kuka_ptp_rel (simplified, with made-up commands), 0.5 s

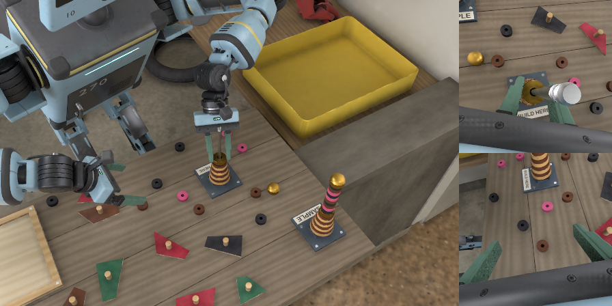R joints 134 66 -105 123 -63 45 -35, 451 -159 117, 12 70 -71, 99 -16 0, 110. L joints 145 33 -113 116 76 -52 -124, 535 66 118, 46 -30 -84, -56 -83 -1, 35. Torso joints 357. Base. Camera 1081 -412 1033, -46 43 -78, 67 74 1

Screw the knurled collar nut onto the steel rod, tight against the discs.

R: PTP_REL {A1 0.05, A2 0.08, A3 -0.01, A4 0.14, A5 -0.06, A6 -0.01, A7 0.08}
L: PTP_REL {A1 0.02, A2 -0.01, A3 0.05, A4 0.03, A5 0.12, A6 -0.03, A7 -0.06}
L: GRIP(44.7)
